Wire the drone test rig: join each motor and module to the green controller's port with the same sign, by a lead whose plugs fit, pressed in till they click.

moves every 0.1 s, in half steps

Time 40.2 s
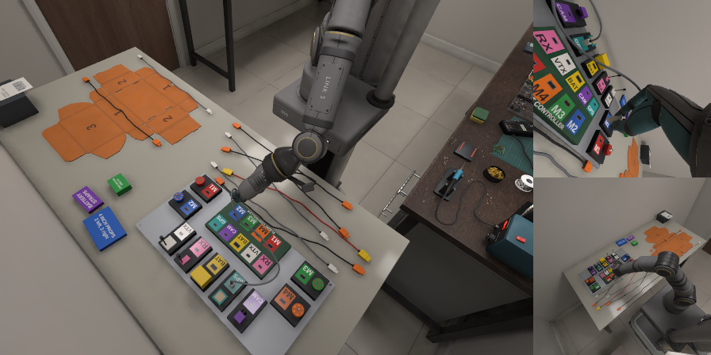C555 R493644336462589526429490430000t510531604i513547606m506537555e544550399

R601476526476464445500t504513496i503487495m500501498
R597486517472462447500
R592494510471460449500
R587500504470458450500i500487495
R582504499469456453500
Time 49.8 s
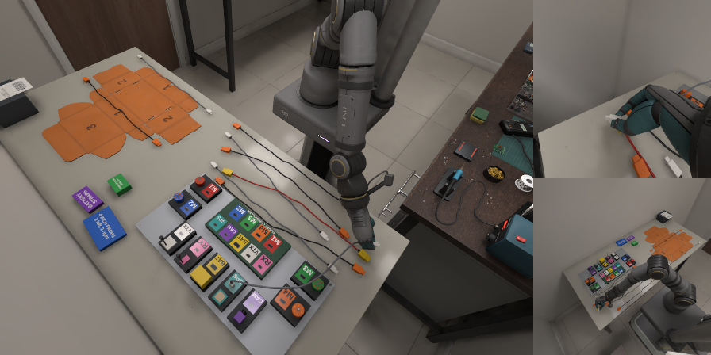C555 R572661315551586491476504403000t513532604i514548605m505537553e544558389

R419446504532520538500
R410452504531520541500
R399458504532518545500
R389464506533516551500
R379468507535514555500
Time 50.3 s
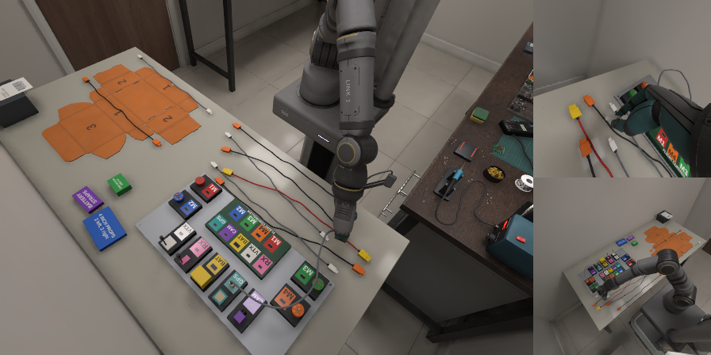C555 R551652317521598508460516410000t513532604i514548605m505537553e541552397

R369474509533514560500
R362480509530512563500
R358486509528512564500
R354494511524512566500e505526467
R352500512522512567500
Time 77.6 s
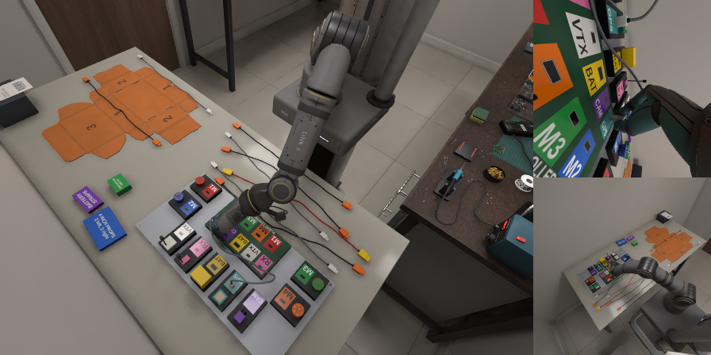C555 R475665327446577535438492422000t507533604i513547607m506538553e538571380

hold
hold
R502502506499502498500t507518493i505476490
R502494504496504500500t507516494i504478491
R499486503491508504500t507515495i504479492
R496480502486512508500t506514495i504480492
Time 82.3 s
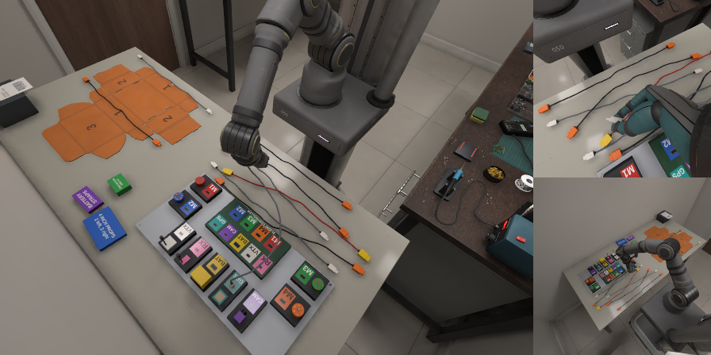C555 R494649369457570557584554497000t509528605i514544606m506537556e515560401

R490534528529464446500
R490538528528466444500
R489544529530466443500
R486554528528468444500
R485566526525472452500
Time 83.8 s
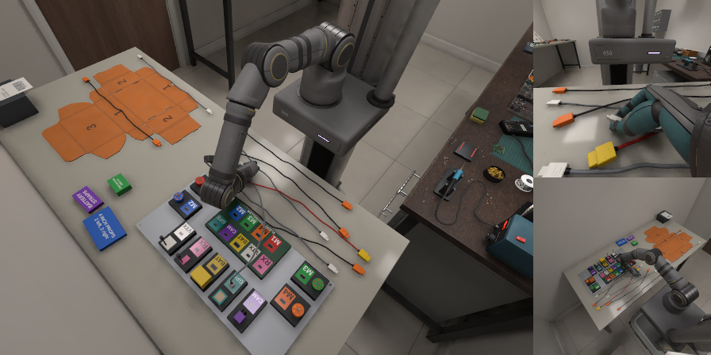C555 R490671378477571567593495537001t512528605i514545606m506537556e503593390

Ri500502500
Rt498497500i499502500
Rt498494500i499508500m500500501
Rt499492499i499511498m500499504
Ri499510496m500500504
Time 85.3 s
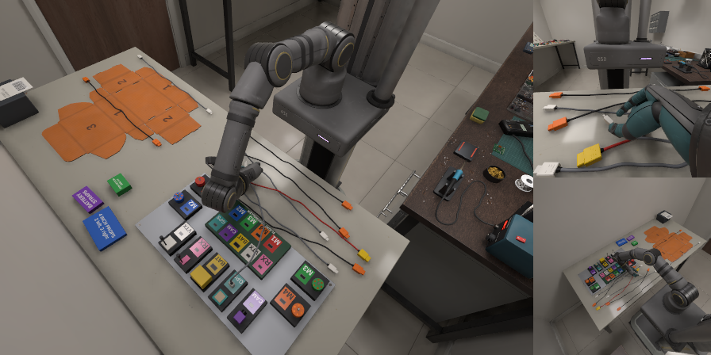C555 R493666372477571567593495537008t513524604i513554606m505537562e505591388

R506492484
hold
hold
hold
hold
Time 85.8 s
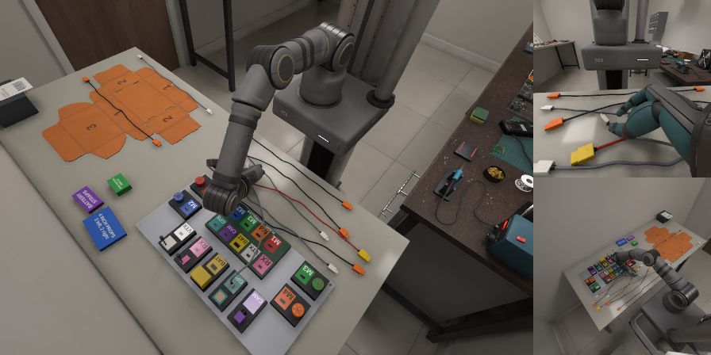C555 R494665370477571567593495537007t513525605i513554606m505537562e506592388

hold
hold
hold
hold
R498500501500506500500t500501500i500499500
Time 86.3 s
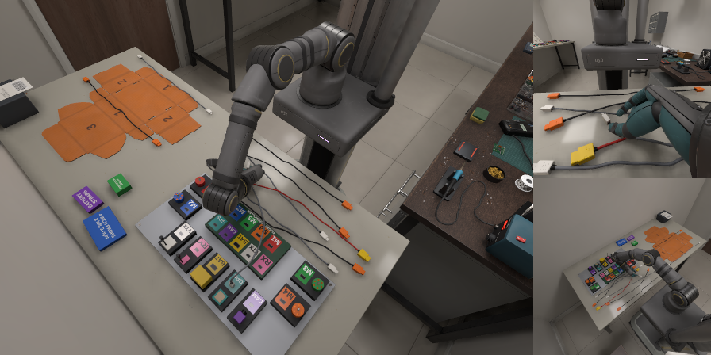C555 R494665370477571567593495537007t513525605i513554606m505537562e506592388

R497498499500512500500
R495498498500524500500
R490498498500534500500
R489500496500542500500
R490500498500546500500
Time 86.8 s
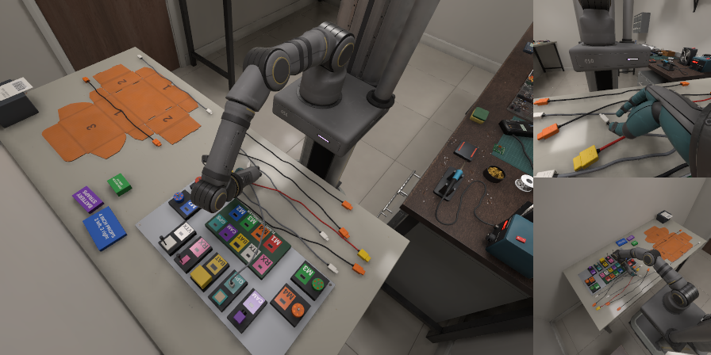C555 R493665370489571570598495520006t513526605i513553606m505537562e504595389

R490500498500546500500
R490500498500546500500
R488498498500546500500
R488498498500544500500
R491498500499536498500
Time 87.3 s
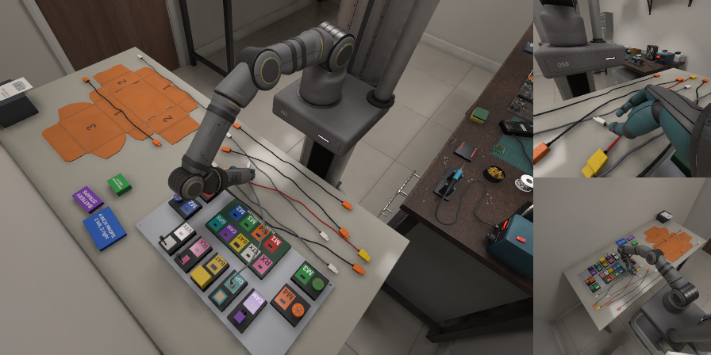C555 R492665369513571570599495487006t513526605i513553606m505537562e499597394

R495500498499526498500
hold
R497500499500506500500
hold
hold
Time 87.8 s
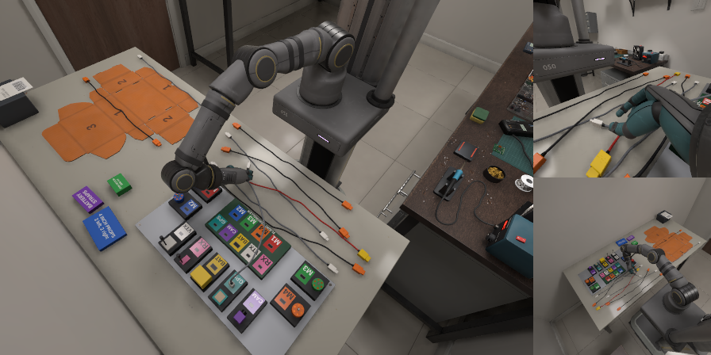C555 R491665369521571568597495475006t513526605i513553606m505537562e497598396

hold
R500502504500506500500
R500504509500514500500
R502510519500520500500
R506514528500520500500
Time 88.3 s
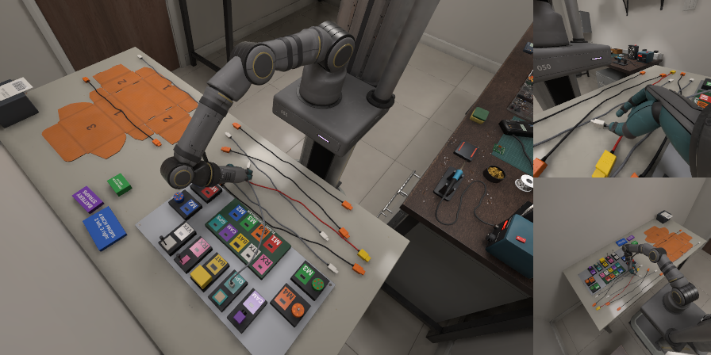C555 R492666371526571566595495468006t513526605i513553606m505537562e496597398

R509520535
R510522537
R511524535500502500500
R507524527
R506522519
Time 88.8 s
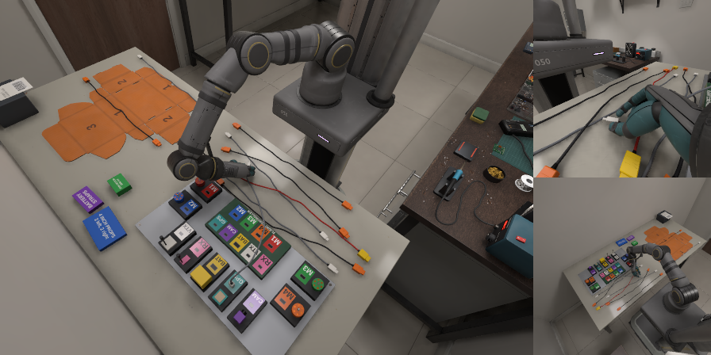C555 R494671377529571565593495464006t513526605i513553606m505537562e493593403

R502518510
hold
R501506502
hold
Rt497501500i500496500
Rt497504500i500494500
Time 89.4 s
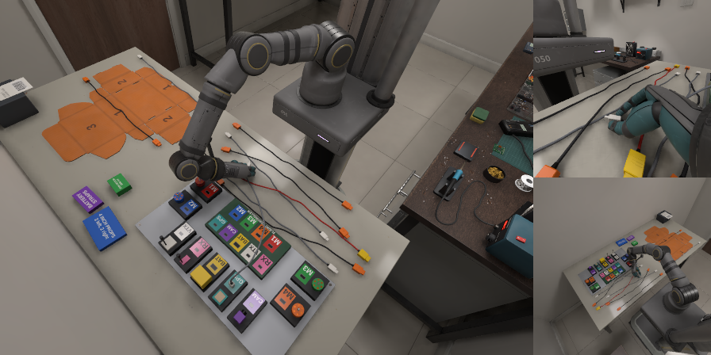C555 R494672378529570565593495464004t515527604i513552606m505537562e493594403

Ri501493500
R499504503t498505500i501492499
Rt498505500
Rt498506498i501491497
Rt498512495i502485494m501500497
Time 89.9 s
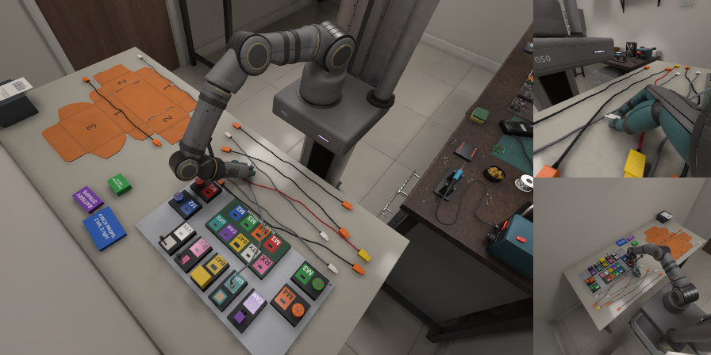C555 R494672378529570565593495464000t515530605i514547606m505537562e493594403

Rt499517492i503480491
hold
Rt499518493m500500497
hold
hold
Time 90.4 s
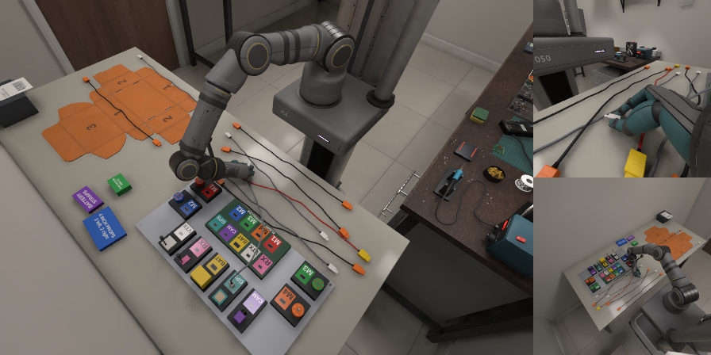C555 R494672378529570565593495464000t516531604i516546606m506537557e493594403

Rm500500497
R500498500499502503500
R500488500498506505500
R498472496493512514500t499517493m500500498
R498452490487522525500t500513496i500486495
R497440482479532537500t501508498i499491497m500501498
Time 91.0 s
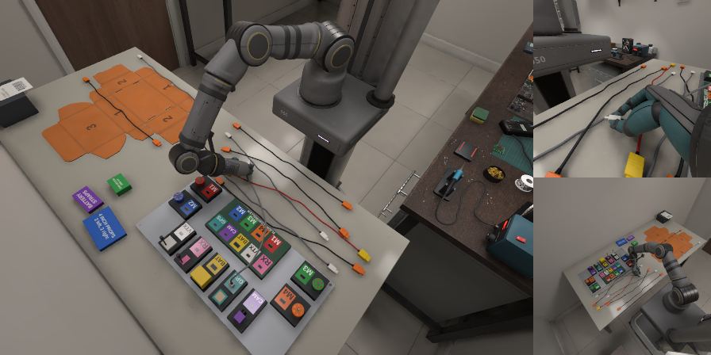C555 R494669377528575561591500458000t513530604i515546606m506537554e493587406

R496436476476540545500t502508498
R495442469473544549500
R496450465472546551500
R494456461472546551500
R493462459472546551500
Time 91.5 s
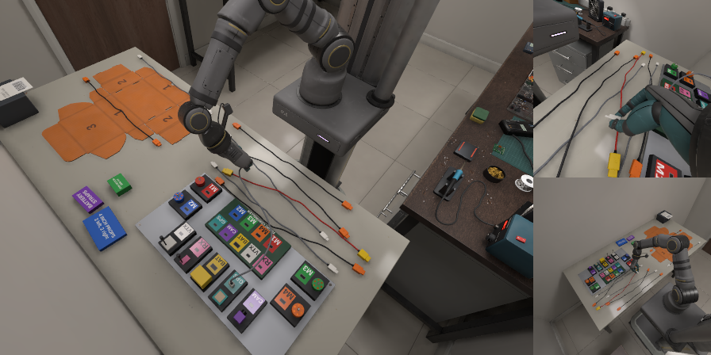C555 R493658370513591538570519431000t515530605i513547606m506538553e503562416

R494466455472546551500
R493472453472546551500
R493474453472544551500
R492478451472544551500
R492482451471544549500t501511496i502489496
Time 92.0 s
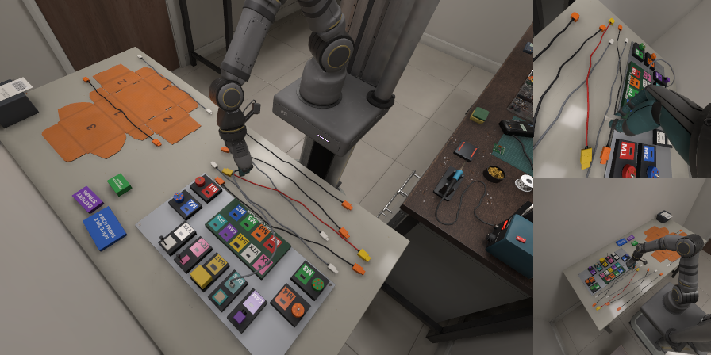C555 R490652360487597519535523409000t515530605i513547606m506538553e518549421

R491484449470544548500t501513495i502487495
R489486448469542544500t501515494i502485494
R488488446468540542500t501516494i503484493
R487492445469540540500t501517493i503482492
R486494443471540539500t502518493i504481492
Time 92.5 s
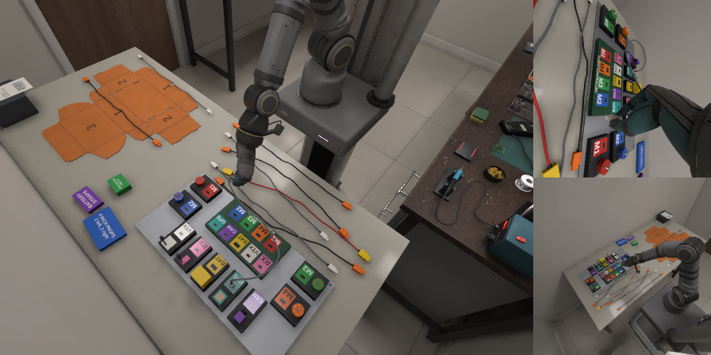C555 R487649348460591507500508400000t515530604i514546606m506538553e528545418

R486496443477542538500
R483500446485544537500
R481504447493548534500
R481510447501550532500e507546414
R478516444506554530500
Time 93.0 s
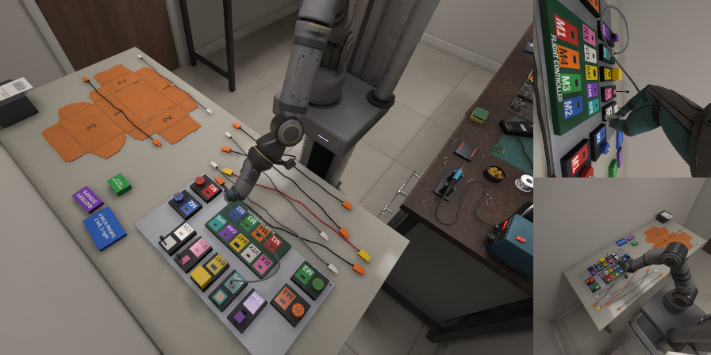C555 R483649337441580514468492406000t515530604i513546606m506538553e533550402

R476524445513558529500
R473534448513554525500t499518493i504480491
R470544456512542519500
R469550470509526511500
R471548484t500512496i503485494
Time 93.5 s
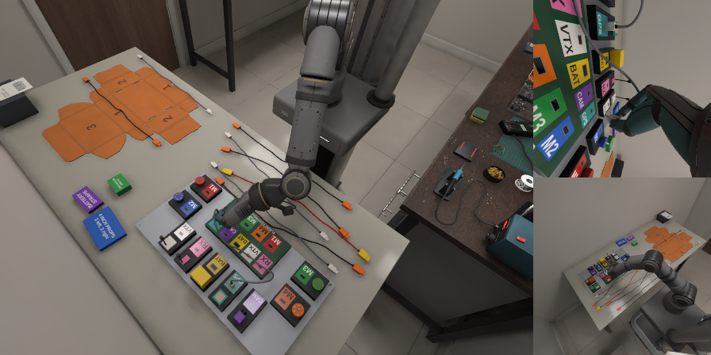C555 R478656327439567541439492421000t514530604i513546606m506538553e531568384

R477540497t499508498i502490497
R486526502498502501500
R491512504
R496504502t501510497i501489496
R496500502500500500500
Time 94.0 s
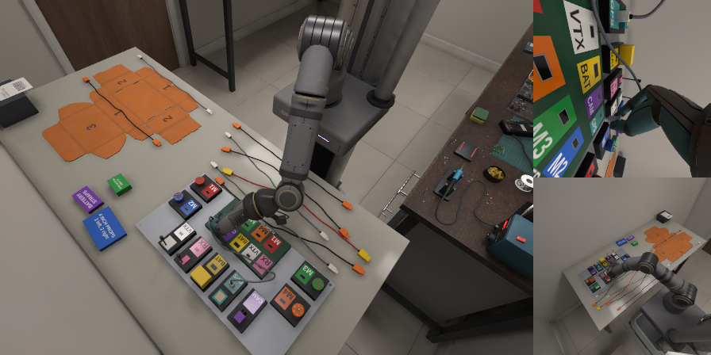C555 R475661327439566543437492423000t513529605i515546606m506538553e530573381

R498500501
hold
hold
R500498500489506505500
R503500501479512507500
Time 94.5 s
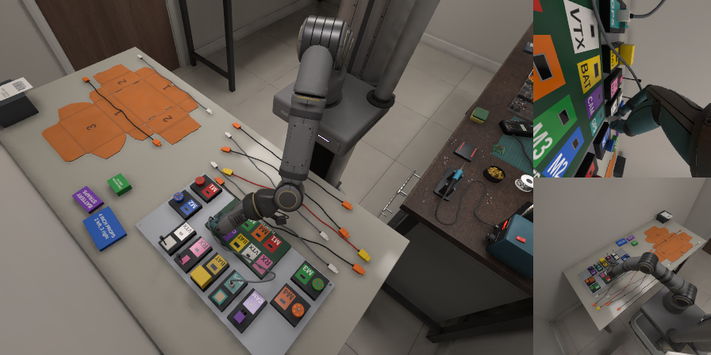C555 R475661327439566543436491423000t513529605i515546606m506538553e530573381

R503502501472516510500
R503504501470518511500
R503506501477512508500
R501506502
R499506503
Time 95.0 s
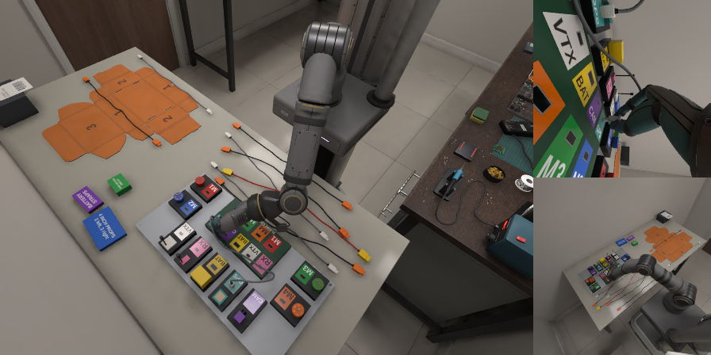C555 R476662327439570537430474433000t513529605i515546606m506538553e532575379

R499506503498502501500
R499508503497502503500
R499508503495504504500
hold
Rt501512496i500487495
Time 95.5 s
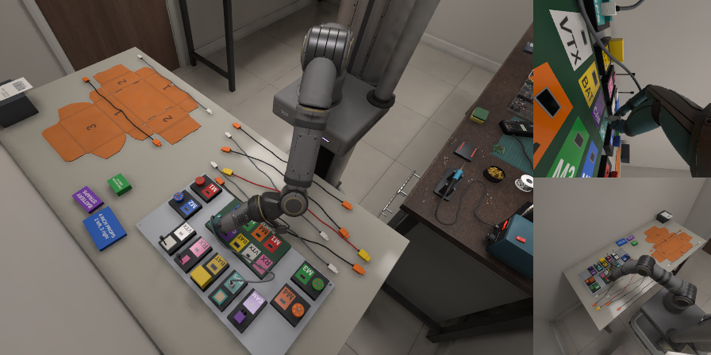C555 R475664327438569536430471435000t512530605i515546606m506538553e532577378

Rt502514495i501485494
R498502501t502515495i502483493
Rt503517494i503482492
R498502501500500500500t503518493i502480491
Rt503518493i499479491
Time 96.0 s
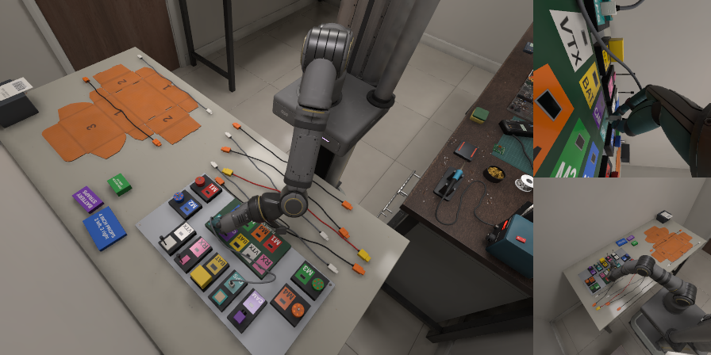C555 R475664327438569536430471435000t510531604i517546606m506538553e532577378

hold
hold
R499500503501502497500t505515495i502482493
R499498503502504495500t504512496i501485494
R498498501504506494500t504511497i502487495
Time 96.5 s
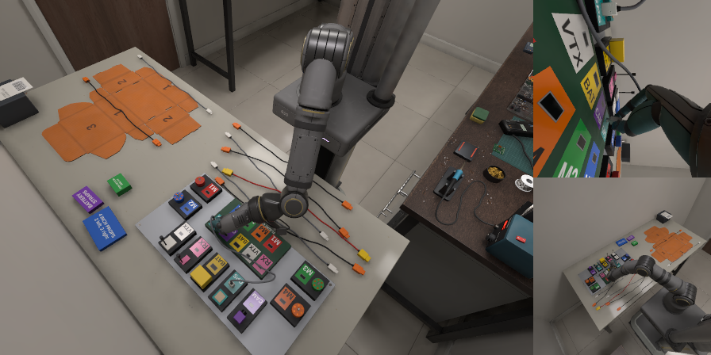C555 R476664327439570537429472436000t510530605i513546606m506538553e532577378

R498498501504508494500t504510497i502488496
Rt503507498i501491497m500500501
Ri501492498m500499502
Rm500499503
Rm500500503
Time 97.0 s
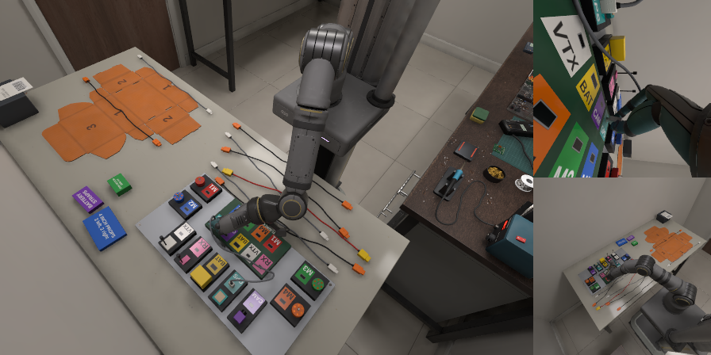C555 R476664327442571540426475438000t511529605i514546606m506537554e531577378

R498500501
hold
hold
R498502501501498497500
R499502503503496497500i501491497
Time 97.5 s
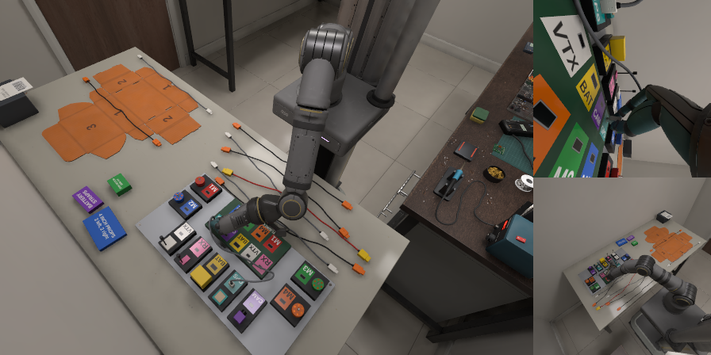C555 R476664327442571540426475438000t511529605i514546606m506537556e531578378

R499504503503494497500
R499506503504494498500t502509498i501490497
R499506503504494498500t503510497i502488496m500500499
R499506503506494498500t503511497i502487495m500500498
R499506503t503511497i502486495
